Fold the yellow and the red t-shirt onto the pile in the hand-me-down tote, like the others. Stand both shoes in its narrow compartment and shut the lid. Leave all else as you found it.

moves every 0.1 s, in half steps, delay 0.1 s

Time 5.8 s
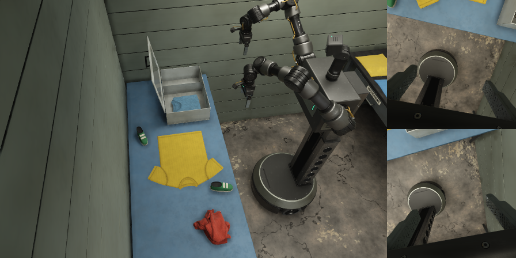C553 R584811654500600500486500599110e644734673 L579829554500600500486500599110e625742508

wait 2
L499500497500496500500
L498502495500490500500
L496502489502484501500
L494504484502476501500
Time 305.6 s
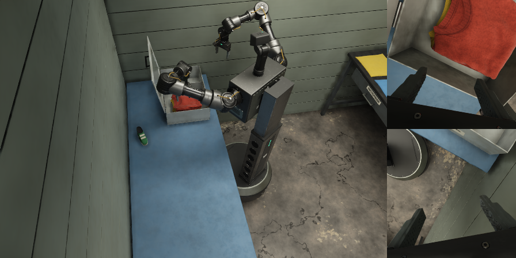C553 R552864700500600500421500562091e609776713 L482889607500600500589500545080e462799551

R503500503 B500500520
R505500504 L503498503
hold
hold
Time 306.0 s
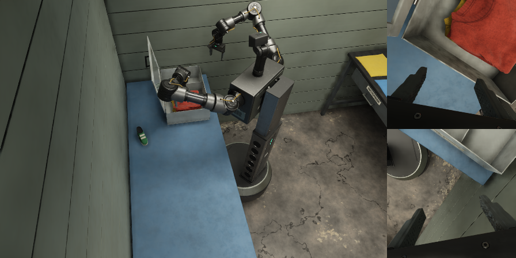C553 R546864698500600500418500558091e604776713 L481889600500600500587500549080e463799546

hold
L498502499
hold
hold
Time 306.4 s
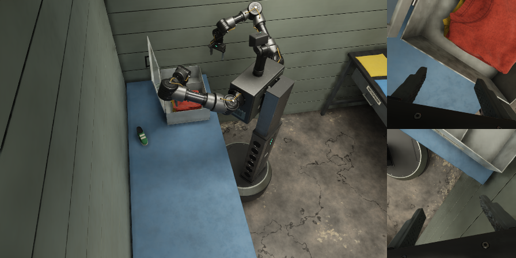C553 R546864698500600500418500558091e605776713 L481889601500600500587500549080e463799546

hold
L501500487500502500500
L501500470
L498500446500506500500e506488450
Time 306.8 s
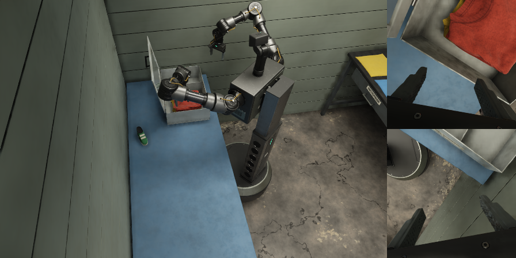C553 R546864698500600500418500558091e605776713 L481889600500600500588500548080e463799544

L495498425500508500500e509484427
L490498412500510500500e511496410
L485498409500510500500e510514401
L475500411500510500500e515522401
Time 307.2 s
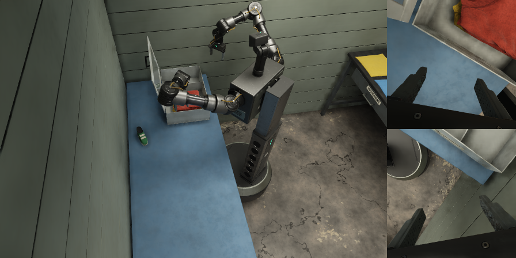C553 R546864698500600500418500558091e605776713 L479889585500600500590500544080e465799527

L467500419
L457504421500500500500
L446506422499496502500
L431510420497494501500
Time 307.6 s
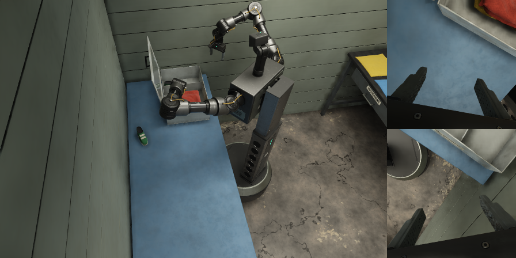C553 R546864698500600500418500558091e605776713 L472889569500600501591499541080e469805508

L423512425497494501500
L416516435498492499500e517526453
L412518446499492502500e512520470
L411518463499494502500e502510492
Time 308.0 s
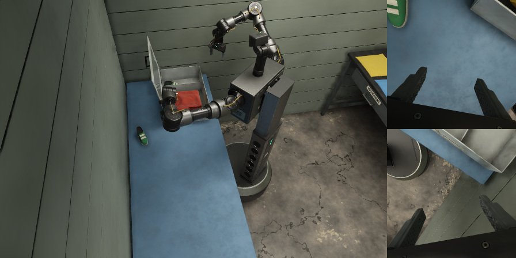C553 R546864698500600500418499558091e605776713 L457892555501600500589499545080e472812497

L412518475e491506514
L412518490499498502500e484496530
L410522498
L413526508
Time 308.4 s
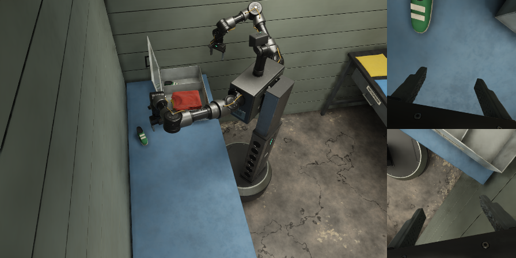C553 R546864698500600500418499558091e604776713 L440896550501600500588499547080e470812502

L409528515
L409530526
L405532533
L413532541
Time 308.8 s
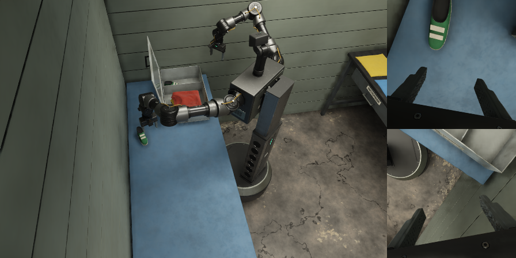C553 R546864698500600500418499558091e604776713 L422902553501600500588499547080e464813517

L421530543
L440522539
L461514528
L481506518
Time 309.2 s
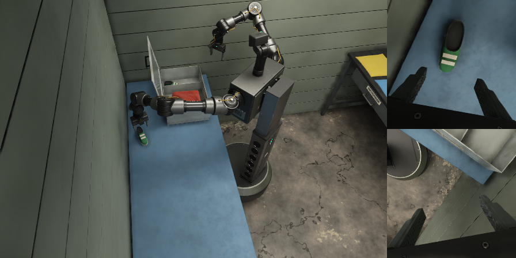C553 R546864698500600500418500558091e604776713 L408907560501600500588499547080e460817534

L492504507
hold
hold
hold
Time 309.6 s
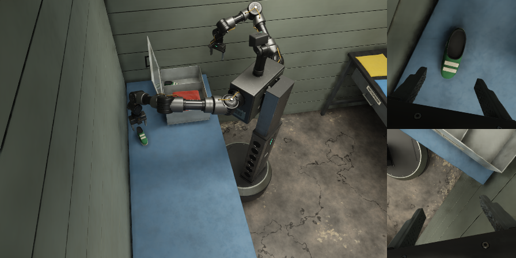C553 R546864698500600500418500558091e604776713 L406908561500600500588500547080e459818535

L498506504
L497514505e498522510
L495530511
L493542515500498500500
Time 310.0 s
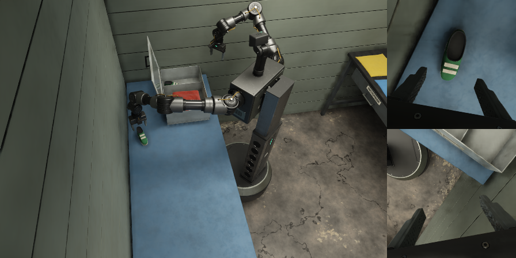C553 R546864698500600500418500558091e604776713 L406910562500600500588500547080e459821537

L493554515
L494558513500498500497
L497562507
L497560505500500500493
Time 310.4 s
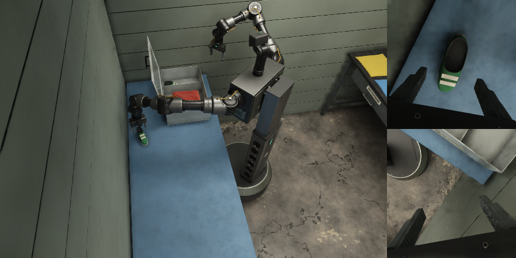C553 R546864698500600500418500558091e604776713 L405922565500600500588500548079e459829543

L500556500
L500550500
L498538499
L500526500
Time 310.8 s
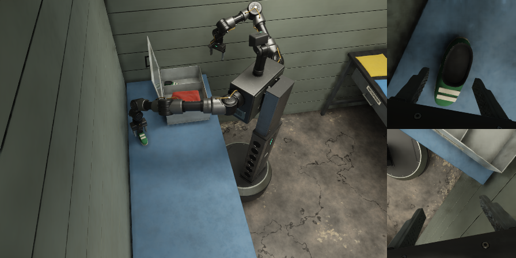C553 R546864698500600500418500558091e604776713 L404932565500600500588500548073e459837547

L500512500
hold
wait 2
L500500500500500500493
hold
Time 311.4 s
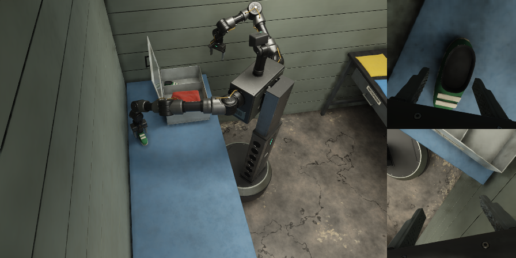C553 R546864698500600500418500558091e604776713 L404934565500600500588500548073e459838547

hold
hold
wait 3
L500498500500500500493
hold
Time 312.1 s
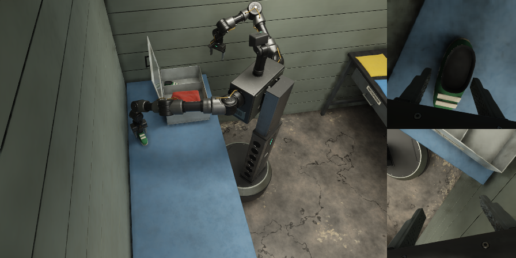C553 R546864698500600500418500558091e604776713 L404934565500600500588500548060e459838547

L500500500500498500493
hold
L502500501500500500493
hold
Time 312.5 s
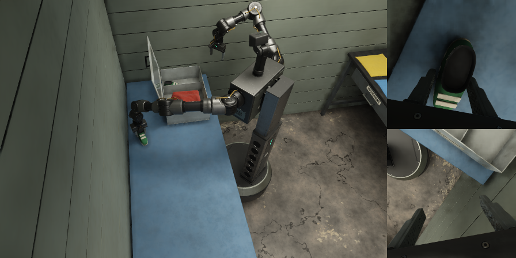C553 R546864698500600500418500558091e604776713 L404934565500600500587500549046e459838547

L500498500500500500493
hold
L500500500500500500493
hold
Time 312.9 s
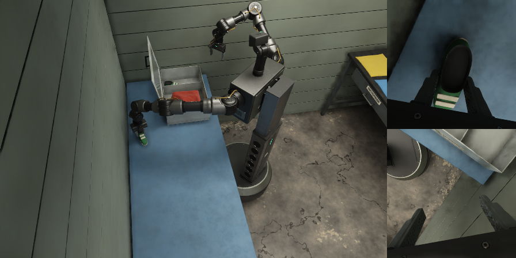C553 R546864698500600500418500558091e604776713 L404933565500600500587500549040e459838547

L500500500500500500493
hold
L501500498500500500493
hold
hold
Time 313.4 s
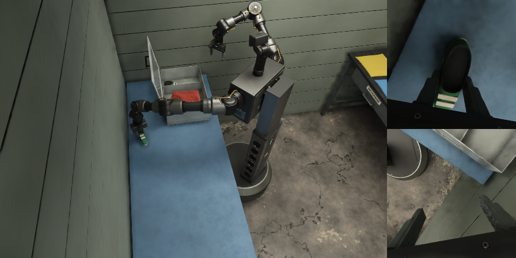C553 R546864698500600500418500558091e604776713 L404934565500600500588500548037e459838547

hold
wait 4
L501488498
L503472497
L505448494
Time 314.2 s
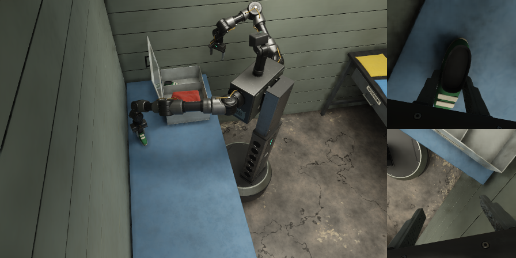C553 R546864698500600500418500558091e604776713 L404932565500600500587500548037e459837546

L511430494
L517420488500502500500
L525420485500504500500
L538426480500508500500
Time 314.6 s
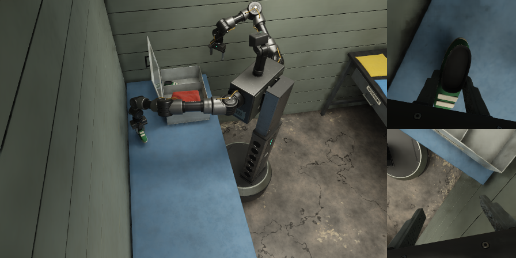C553 R546864698500600500418500558091e604776713 L407919563500600500588500548037e459826535

L551436475500510500500
L567442469501510498500
L579444466501512498500
L590450467501512498500e533472405
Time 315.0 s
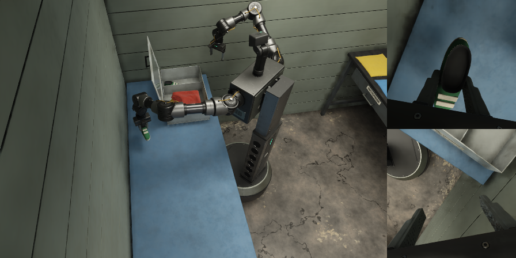C553 R546864698500600500418500558091e604776713 L417906558499600500591500542037e463818517

L598454470499512497500e535474415
L599460475499512497500e534482426
L597464485499512497500e530486439
L592472496499516497500e524490454
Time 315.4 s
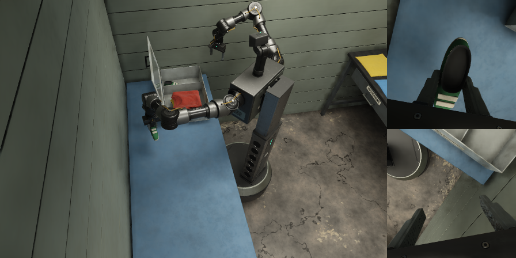C553 R546864698500600500418500558091e605776713 L436897552499600500594501534037e469815502

L587478512499522497500e514492474
L586482529499528497500e504488495
L589482546501532498500e498472519
L590482559501532498500e490462535
